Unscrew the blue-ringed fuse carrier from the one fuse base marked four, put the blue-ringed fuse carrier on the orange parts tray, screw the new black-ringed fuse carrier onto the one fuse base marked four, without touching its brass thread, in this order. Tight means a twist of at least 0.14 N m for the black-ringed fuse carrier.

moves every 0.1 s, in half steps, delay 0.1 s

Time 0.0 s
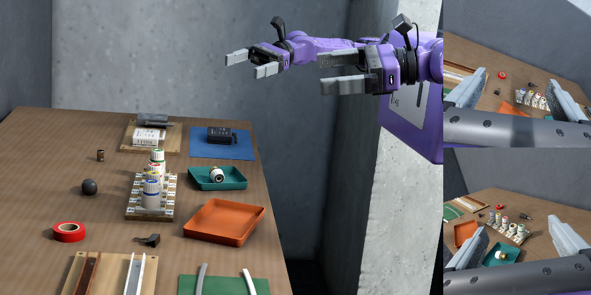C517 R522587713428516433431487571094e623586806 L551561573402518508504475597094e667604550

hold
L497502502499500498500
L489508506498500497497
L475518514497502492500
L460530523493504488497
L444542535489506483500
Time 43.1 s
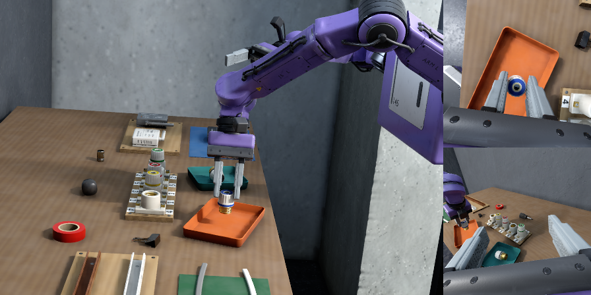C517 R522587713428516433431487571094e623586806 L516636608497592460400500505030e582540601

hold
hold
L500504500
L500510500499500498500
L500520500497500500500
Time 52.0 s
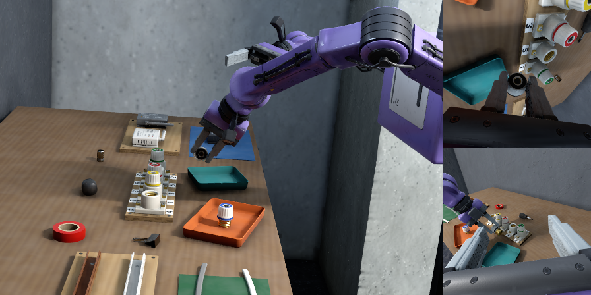C517 R522587713428516433431487571094e623586806 L500628656454583532415448511030e583543591

L471484456463516521500
L471484456462516519500
L471484456461514518500
L471482456459514516500
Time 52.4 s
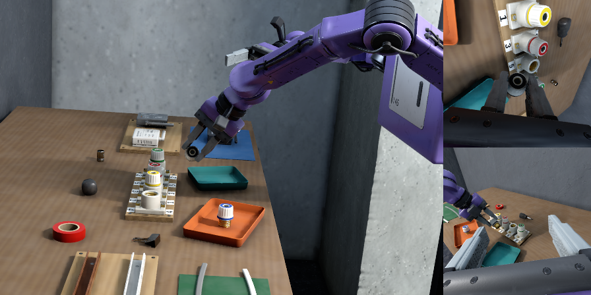C517 R522587713428516433431487571094e623586806 L495625648446582518424443532030e584538596

L471482456459514516500
L473482455458516515500
L473482455459514512500
L473482455457514510500e503486540
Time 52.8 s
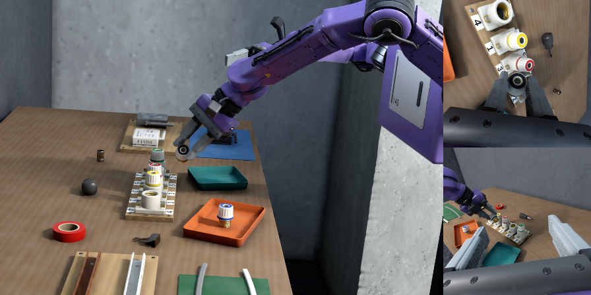C517 R522587713428516433431487571094e623586806 L491622641440580505432446550030e585535600

L473484455457514510500
L473486455456514509500
L471490456458514507500
L471494456456512506500
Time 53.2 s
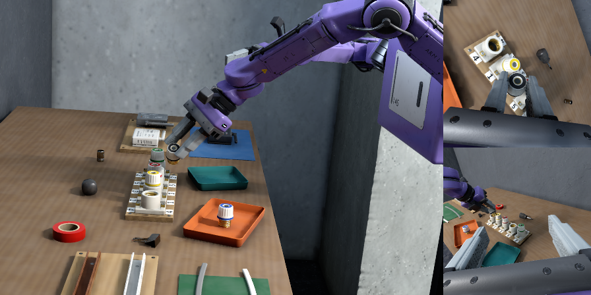C517 R522587713428516433431487571094e623586806 L486620633435575491441457568030e585533606

L473500455456512506500
L473502455457510503500
L474506457458510502500
L475508458460508500500
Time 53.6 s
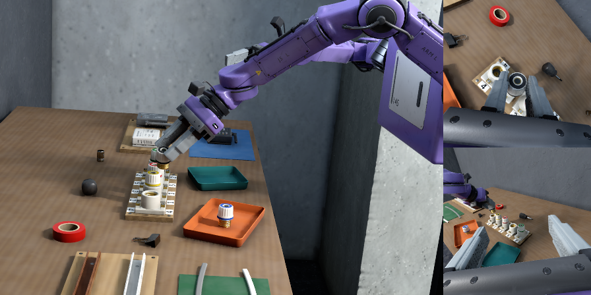C517 R522587713428516433431487571094e623586806 L480619625431568475448478583030e583536614

L480516465463508501500
L484522472470506500500
L488528481479504499500
L493528488487502500500
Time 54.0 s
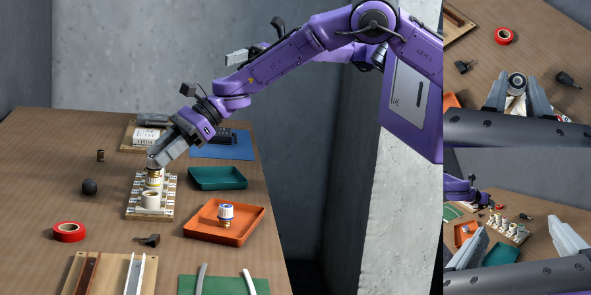C517 R522587713428516433431487571094e623586806 L477622619430562464452496588030e580541618

L497526492
L499520496e492514493
Le496508488
hold
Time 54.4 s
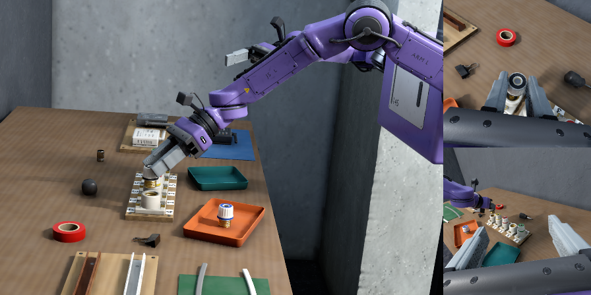C517 R522587713428516433431487571094e623586806 L476627617430560462452500588030e579544618

hold
L501500502
hold
hold
L501502502
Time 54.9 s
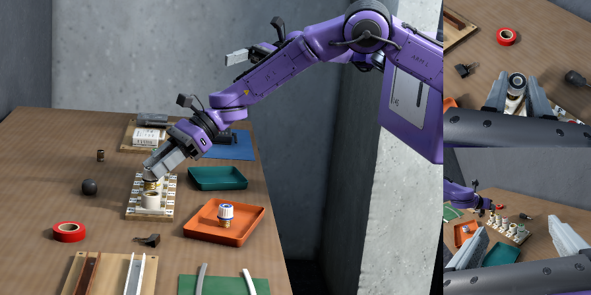C517 R522587713428516433431487571094e623586806 L476627617430560462452500588030e579544618

L501504502
L504510502498500501500
L504512502
L504514502
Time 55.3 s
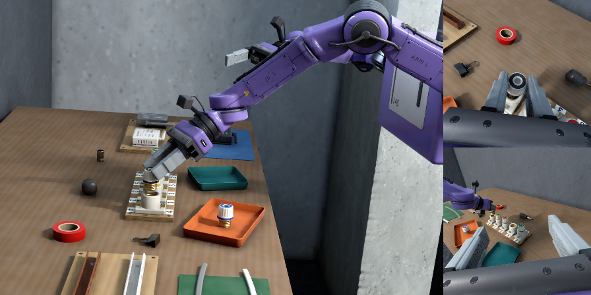C517 R522587713428516433431487571094e623586806 L476629618430560462452500588030e579544619

L501512502
L500512500
L500510500
L502508499
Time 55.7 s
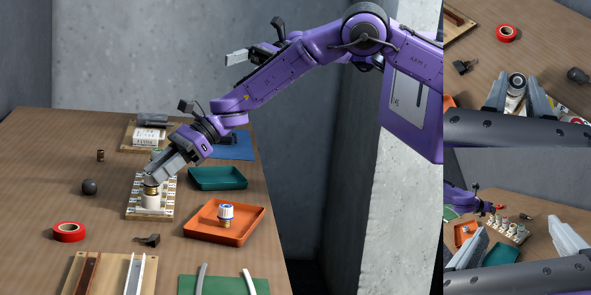C517 R522587713428516433431487571094e623586806 L476631618430560462452500588030e578545619

L502506499
hold
L500502500
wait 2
L500502500500500500511
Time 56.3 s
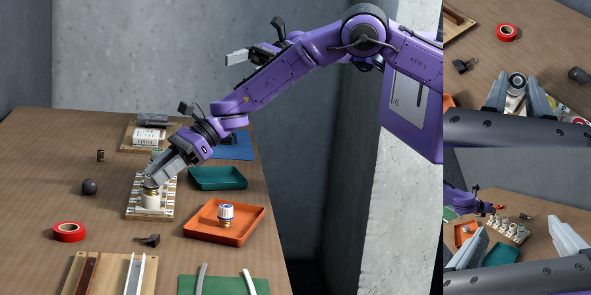C517 R522587713428516433431487571094e623586806 L477631618429560462452500588030e578546619

hold
hold
hold
hold
L500500500503498498500
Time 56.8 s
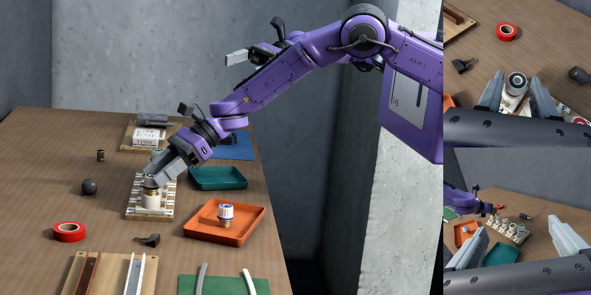C517 R522587713428516433431487571094e623586806 L476632618429560462452500588041e578546619

L499500498507494492500
L499502498513486487500
L498500497518480481500
L500502497522476476500
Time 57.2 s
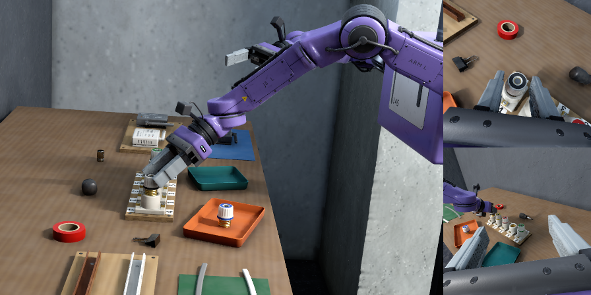C517 R522587713428516433431487571094e623586806 L476632618433563461449499586041e577547617

L499502496525474473500
L500504497524472472500
L498502497522472473500
L499502498520472474500
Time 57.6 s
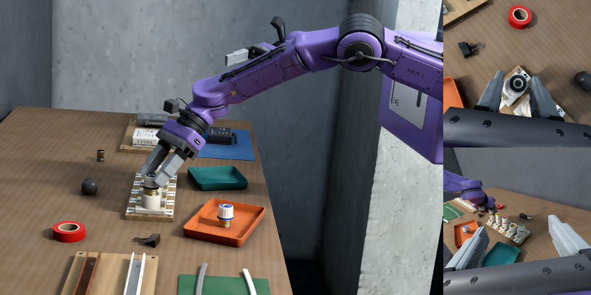C517 R522587713428516433431487571094e623586806 L476632617452579462434497575041e574555613

L499502498519474475500
L500502500515478481500
L500502500509484485500
L500500500505492494500
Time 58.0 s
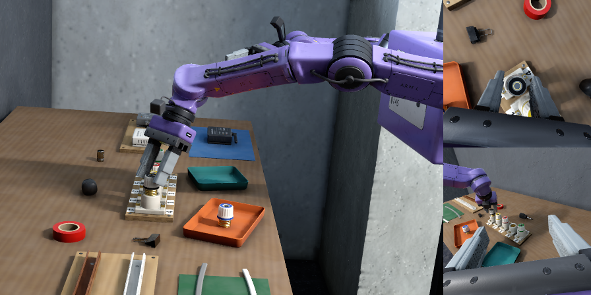C517 R522587713428516433431487571094e623586806 L476632617469588465424499565041e572564616

hold
hold
hold
hold
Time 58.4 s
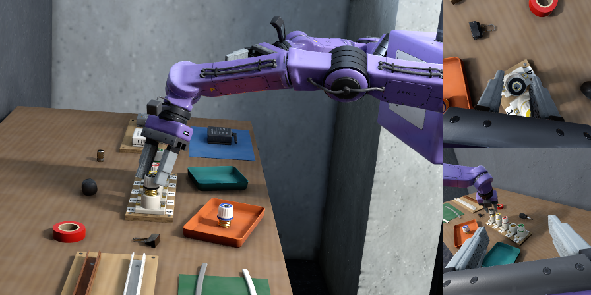C517 R522587713428516433431487571094e623586806 L476632617473590466422500562041e572568618

L500500500499500498497
L501502502499500498460
hold
hold
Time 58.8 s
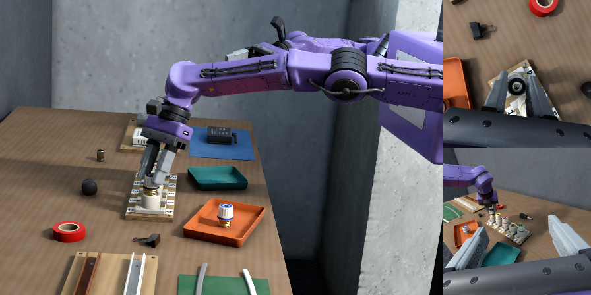C517 R522587713428516433431487571094e623586806 L476632617473590465422500562030e572569618

hold
L501502502500504500500
L500502500500532500500
L498504501500566500500
L498504504502594499500
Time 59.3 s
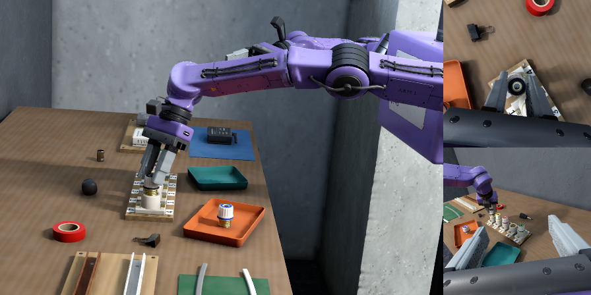C517 R523587713428516433431487571094e623586806 L476632617467589470433500574030e572563613

L499504506500610497500
L500504507499618496500
L502504506500624497500
L503506508499624498500
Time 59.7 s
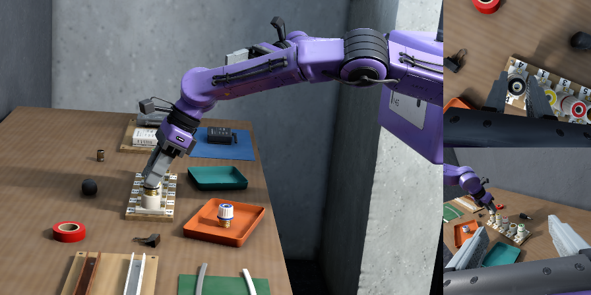C517 R522587712428516433431487571094e623586806 L475632618456590494486500599030e575557599

L505506506499622498500
L504506505500614500500
L505506504500604500500
L504506502500594500500
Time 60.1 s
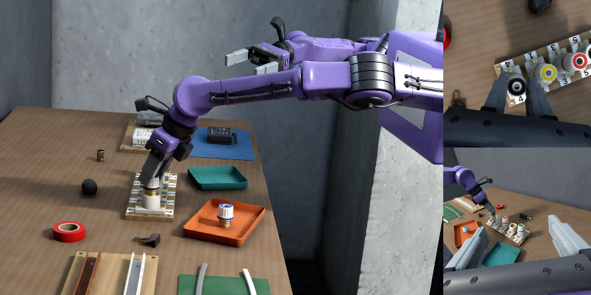C517 R522587713428516433431487571094e624586806 L476632619465590527561500579030e576568589

L504506502500572500500
L503506500500542500510
L500506500500496500508
L498502497500454500500
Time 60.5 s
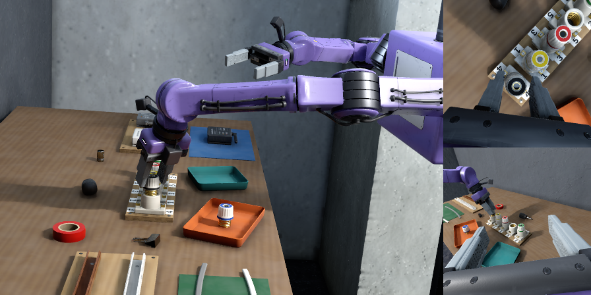C517 R522587713428516433431487571094e623586806 L476633619475590536582500557039e573574596

L496498495498424501500e523438442
L499498496498406501500
L499498496500394500500
L499498496501384502500
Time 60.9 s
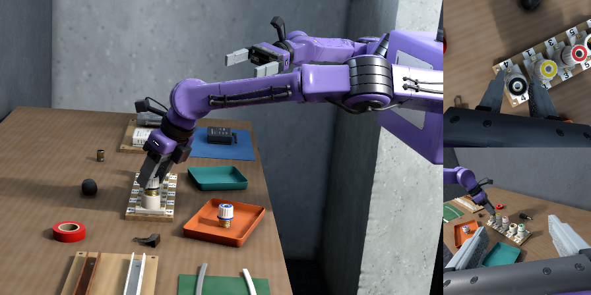C517 R522587712428516433431487571094e623586806 L476633619462590521550501586038e576566589

L499498496501378502500
L500500493498374501500
L501498492500374500500
L501498494498382501500
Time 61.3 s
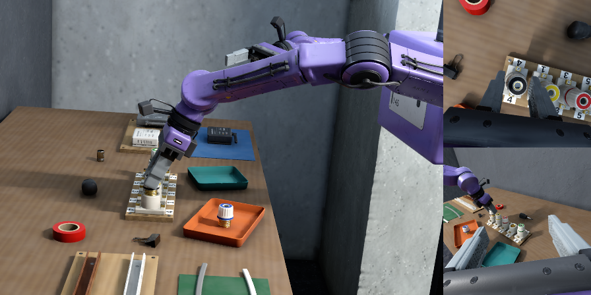C517 R522587713428516433431487571094e623586806 L476634618458590491480500598038e576557597

L502498496498396501500
L503500498498408501500
L503498500500434500500
L502498503500466500462
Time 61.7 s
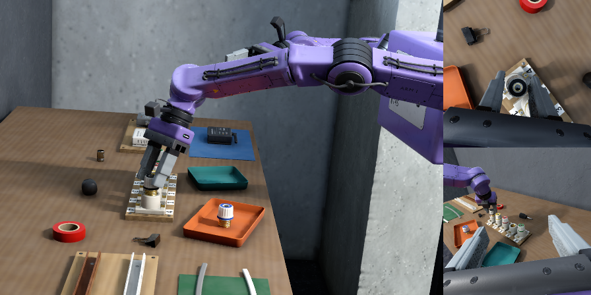C517 R522587713428516433431487571094e623586806 L476633616470590467426500568038e572564613

L501500502499512498500
L498502501500552500500
L498502501500578500500e513418425
L498502504502596499500
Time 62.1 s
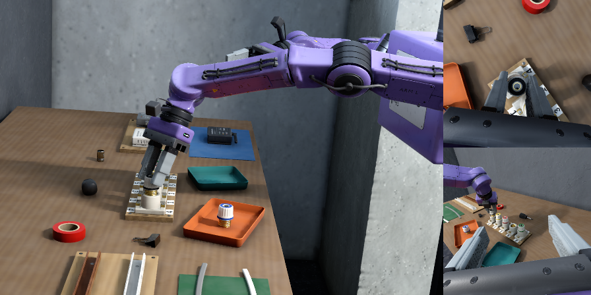C517 R523587713428516433431487571094e623586806 L476633617467590470432500574030e572566615

L499504506500610497500
L500504507500622497500
L502504506499626498500
L502504506499624498500
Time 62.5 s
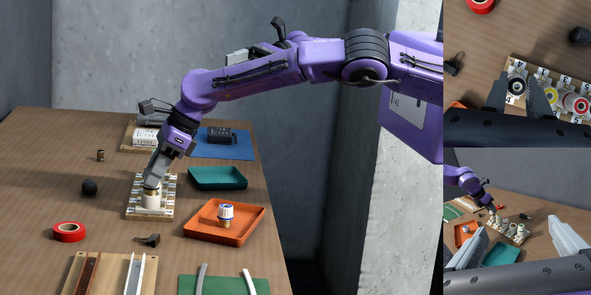C517 R522587712428516433431487571094e623586806 L475633618456590501502500600030e576558594

L504504505499620498500
L504502505500612500500
L504502505500602500500
L504502502501590502500
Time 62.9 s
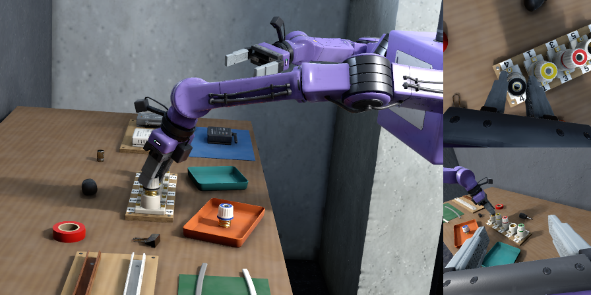C517 R522587713428516433431487571094e623586806 L476633619465590526559500580030e576566589

L504502502501560502500
L501502502501526502510
L499502498500478500508
L498502497500442500500
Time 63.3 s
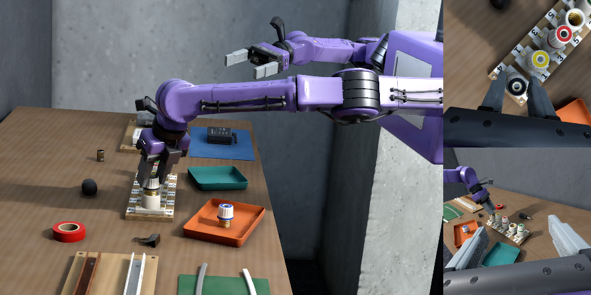C517 R522587713428516433431487571094e623586806 L476634619475590535580500560038e573574596

L498500494500416503500
L499498496500400503500e516428472
L500498497501390502500
L499498496500380500500
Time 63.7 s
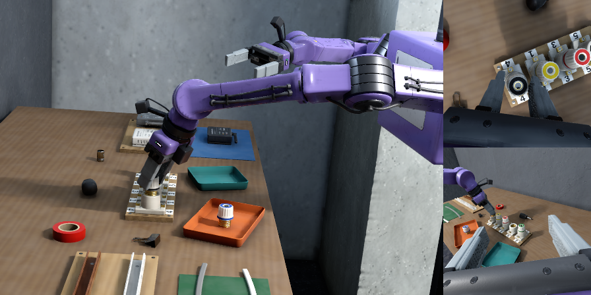C517 R522587712428516433431487571094e623586806 L476633618459590516536500593038e577562589

L499500496500376500500
L500500493500374500500
L501498494500376500500
L501498494498388501500
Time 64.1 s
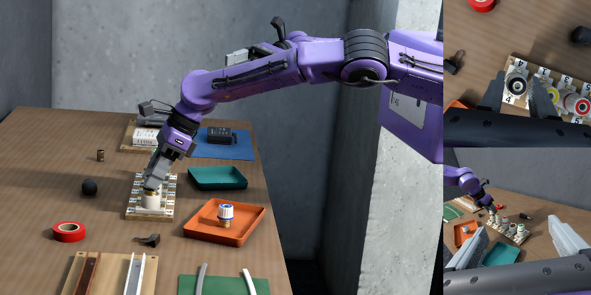C517 R522587713428516433431487571094e623586806 L476634617460590484464500593038e574558603

L502498496498400501500
L504498499498418501500
L504498502500448500500
L502500503500484500462
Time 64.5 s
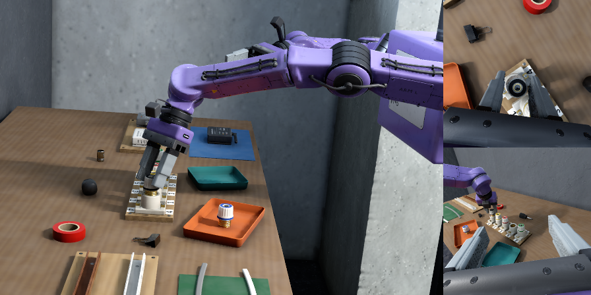C517 R522587713428516433431487571094e623586806 L476633617472590466422500563038e572568618

L500502500499528498500
L498502501500562500500
L498502501502586499500e515424421
L498502504500604497500
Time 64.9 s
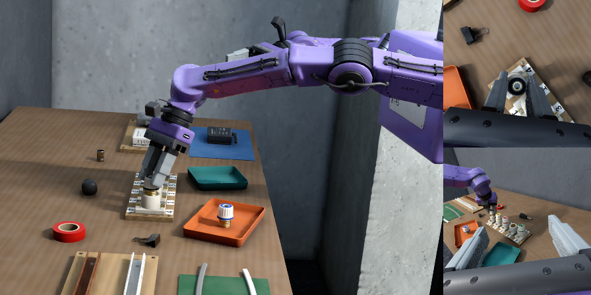C517 R523587713428516433431487571094e624586806 L476633617464590475442500581031e573561610

L499502506500616497500
L500502507499622498500
L502502506500624500500
L502502506500624500500
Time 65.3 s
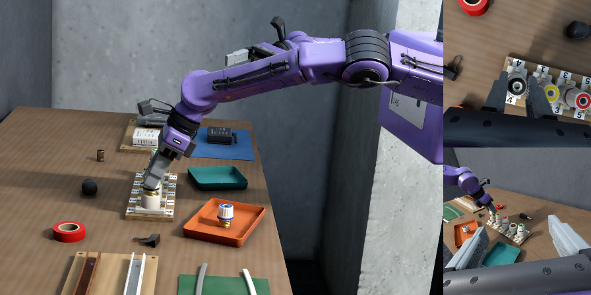C517 R522587712428516433431487571094e623586806 L475633618457590504509500600030e576559593

L504502505500620500500
L504502505500608500500
L502502503500598500500
L502502503501578502500
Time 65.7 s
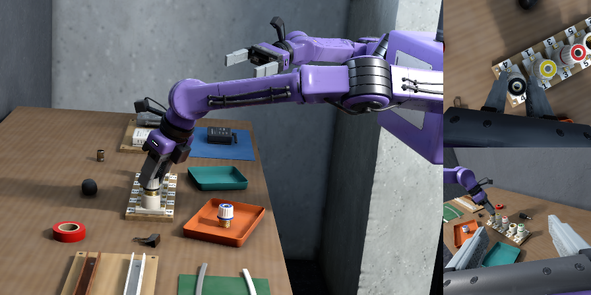C517 R522587713428516433431487571094e623586806 L476633619470590530569500572030e575570591

L502502503501548502500
L501502502
hold
hold
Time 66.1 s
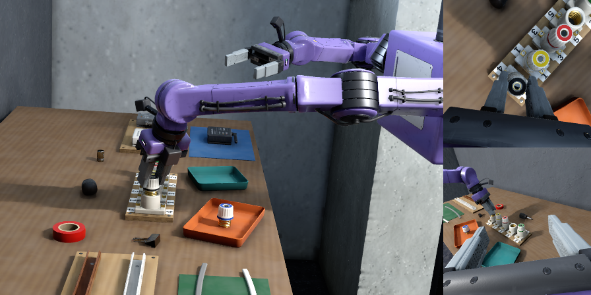C517 R522587713428516433431487571094e623586806 L476633619476590536583500556030e573575598

hold
L499502498500472500510
L498502497500440500508
L499502496501414502500
L499498496501400502500e517432469
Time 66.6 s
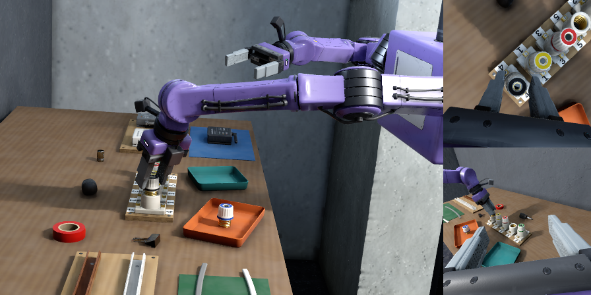C517 R522587713428516433431487571094e623586806 L476634619471590532574500567038e574572593

L499498496501390502500
L498498497500380500500
L499498496498376501500
L501498494498374501500
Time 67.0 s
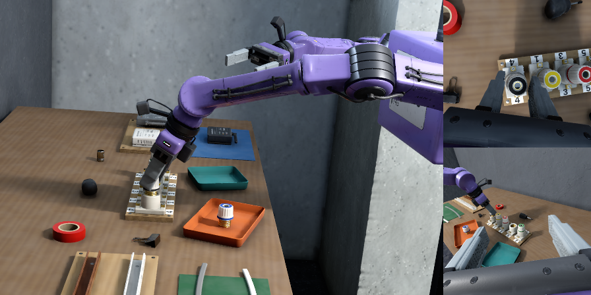C517 R522587713428516433431487571094e623586806 L476634618457590509519500598038e576560591

L501496492498376501500
L502496493500388500500
L502498496500400500500
L503500500500418500500
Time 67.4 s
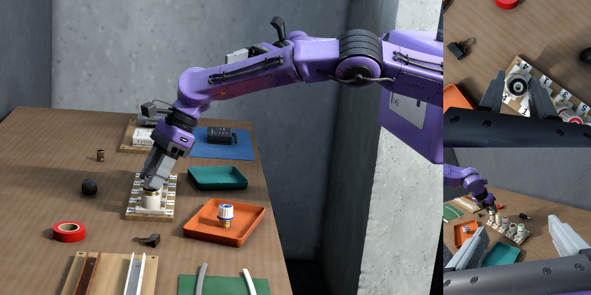C517 R522587713428516433431487571094e623586806 L476634617462590477448500586038e573559607

L502500503500446500500
L502498503500484500462
L500500500499528498500
L498500501500562500500e509424440
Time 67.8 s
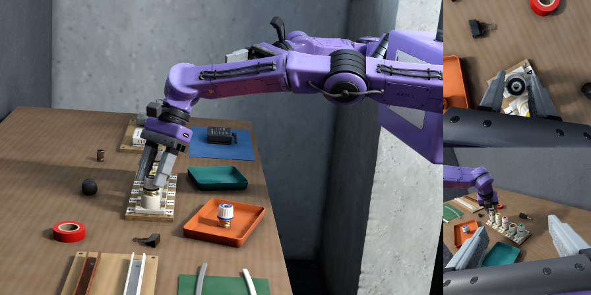C517 R522587713428516433431487571094e623586806 L476634617473590465421500561031e572570618

L498500501500586500500
L498502504500604500500
L499502506499616498500
L500502507500624497500
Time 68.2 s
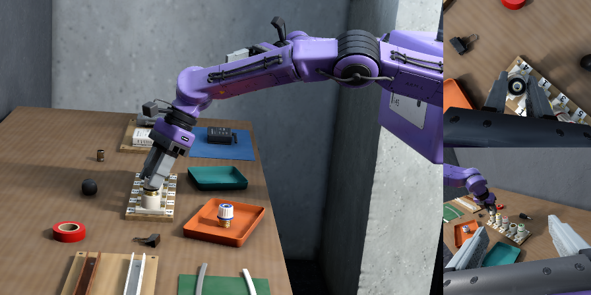C517 R523587713428516433431487571094e624586806 L476634617460590480455500589030e574558606

L502502506500624497500
L502502506499624498500
L504502505500618500500
L504502505500608500500
